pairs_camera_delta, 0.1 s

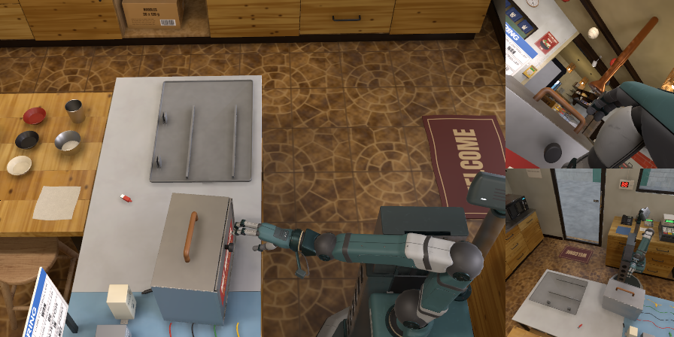R -18 206 1717, -72 22 66, -63 -60 -50, 76, tips 15 1 125, 21 92 125, 4 92 125. Base. Camera 1775, -3 -60 -80

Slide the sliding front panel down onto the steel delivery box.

done
